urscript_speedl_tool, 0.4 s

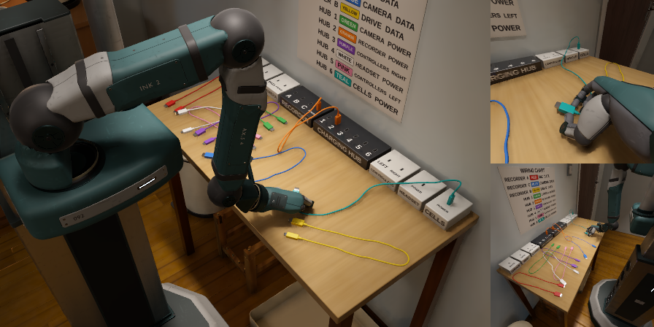R 80 900 820, 26 75 61, 92 -1 -39, 5, tips 19 32 106, 19 61 107, 6 43 67. Base. Camera 897, -3 68 73, 100 5 0

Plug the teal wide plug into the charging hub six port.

speedl(in_tool([0.003, 0.001, 0.004, 0.16, -0.34, -0.21]), a=5)
rq_move(227)
set_thumb([-0.001, -0.003, -0.001])
set_index([-0.002, 0.006, 0.001])
set_middle([0.000, 0.002, 0.007])
set_base([0.000, 0.000, 0.000])
